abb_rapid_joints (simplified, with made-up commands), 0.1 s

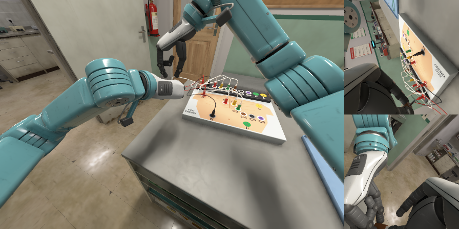R joints 108 7 -51 60 94 -96 -33, 565 5 234, 2 -1 -100, 0 100 -1, 10, tips 15 29 125, 15 64 126, 6 44 74. L joints 83 26 -56 125 40 -73 -26, 550 4 178, 87 0 -50, 0 100 0, 0, tips 15 -36 124, 16 -58 125, 6 -45 63. Torso joints 193. Base. Head 0 43. Camera 202 0 390, 73 0 -68, 0 -100 0
T_ROB_R: MoveAbsJ [108.2,6.8,-50.7,60.1,94.2,-95.9,-32.9], v10, fine, tool0;
T_ROB_R: g_MoveTo 10.2;
T_ROB_R: Set_thumb [15.0,29.0,124.6];
T_ROB_R: Set_index [15.2,64.4,125.7];
T_ROB_R: Set_middle [6.3,43.8,73.8];
T_ROB_L: MoveAbsJ [83.4,25.8,-55.9,124.9,39.6,-73.4,-25.7], v10, fine, tool0;
T_ROB_L: g_MoveTo 0.5;
T_ROB_L: Set_thumb [15.3,-35.9,124.2];
T_ROB_L: Set_index [16.3,-57.7,125.1];
T_ROB_L: Set_middle [6.4,-45.1,62.8];
Set_torso [192.9];
Set_base [0.0,0.0,0.0];
Set_head [0.0,43.0];

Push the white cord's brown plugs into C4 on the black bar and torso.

T_ROB_R: MoveAbsJ [108.2,6.5,-50.8,60.0,94.2,-95.8,-32.9], v30, fine, tool0;
T_ROB_R: g_MoveTo 10.3;
T_ROB_R: Set_thumb [14.4,28.8,124.6];
T_ROB_R: Set_index [15.1,64.1,125.8];
T_ROB_R: Set_middle [6.2,43.9,74.0];
T_ROB_L: MoveAbsJ [83.3,25.9,-56.0,125.4,39.3,-74.0,-25.2], v30, fine, tool0;
T_ROB_L: g_MoveTo 0.0;
T_ROB_L: Set_thumb [16.6,-46.1,120.9];
T_ROB_L: Set_index [17.7,-48.2,122.0];
T_ROB_L: Set_middle [6.4,-45.1,62.7];
Set_base [0.0,-0.1,0.0];
Set_head [0.2,42.9];
